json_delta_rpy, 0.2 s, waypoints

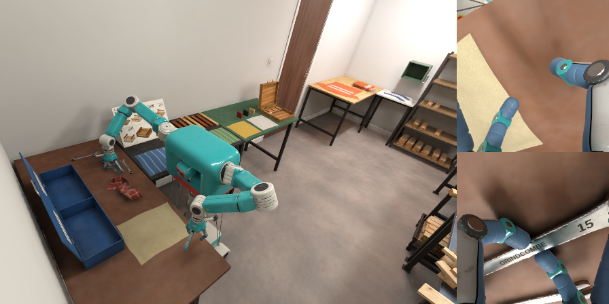R 304 -531 -2, -1 0 -100, -96 -28 1, 12, tips 0 -13 109, 94 0 111, 0 12 110, -93 0 112. L 315 301 105, 0 0 -100, -27 96 0, 45, tips 0 29 123, 96 0 108, 0 -29 123, -96 0 108. Base. Camera 868 783 1116, -68 -47 -56, -65 75 15

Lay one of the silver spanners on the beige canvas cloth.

{"right": {"position": {"x": -0.4, "y": -0.5, "z": 4.8}, "rotation": {"roll": 0.0, "pitch": 0.1, "yaw": 0.0}, "grip": 0.00, "thumb": {"thumb_x": 0.0, "thumb_y": 5.7, "thumb_z": -2.8}, "index": {"index_x": -6.0, "index_y": 0.0, "index_z": 5.0}, "middle": {"middle_x": 0.0, "middle_y": -8.5, "middle_z": -4.8}, "ring": {"ring_x": 5.4, "ring_y": 0.0, "ring_z": 4.5}}, "left": {"position": {"x": 0.2, "y": -0.2, "z": 0.1}, "index": {"index_x": 0.6, "index_y": 0.0, "index_z": -0.1}, "middle": {"middle_x": 0.0, "middle_y": -0.3, "middle_z": 0.1}, "ring": {"ring_x": -0.6, "ring_y": 0.0, "ring_z": -0.1}}}
